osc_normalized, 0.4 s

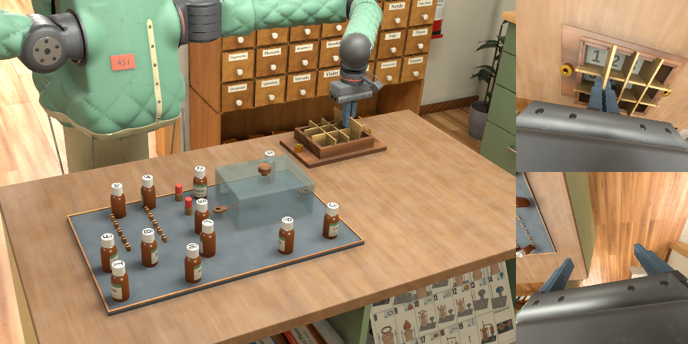R 597 -619 284, 0 0 -100, 0 -100 0, 110. L 563 431 72, 1 0 -100, -10 -99 0, 3. Base. Camera 1794 -728 861, -71 50 -50, 56 83 4

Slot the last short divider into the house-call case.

[0.003, 0.001, -0.001, 0.000, 0.000, 0.000, -1.00, -0.006, 0.006, -0.063, -0.009, -0.038, 0.000, 1.00, 0.000, 0.000, 0.000]
